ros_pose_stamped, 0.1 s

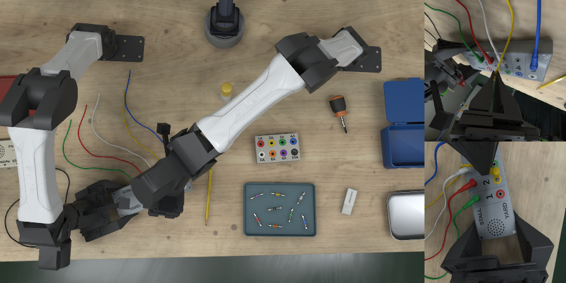R 441 -205 19, -18 48 -86, 92 38 2, 65. L 414 -138 63, 44 -35 -83, 9 93 -35, 6. Camera 453 -12 1000, -16 -1 -99, -5 100 0
right_pose: {position: {x: 0.4408, y: -0.2047, z: 0.0187}, orientation: {x: -0.533, y: -0.802, z: -0.157, w: 0.217}}
right_gripper: {position: 0.0653}
left_pose: {position: {x: 0.4136, y: -0.1383, z: 0.0634}, orientation: {x: 0.003, y: 0.957, z: -0.181, w: 0.228}}
left_gripper: {position: 0.0057}

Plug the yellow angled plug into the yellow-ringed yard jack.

right_pose: {position: {x: 0.4406, y: -0.2045, z: 0.0190}, orientation: {x: -0.533, y: -0.803, z: -0.157, w: 0.217}}
right_gripper: {position: 0.0553}
left_pose: {position: {x: 0.4138, y: -0.1384, z: 0.0574}, orientation: {x: 0.001, y: 0.958, z: -0.181, w: 0.224}}
left_gripper: {position: 0.0000}
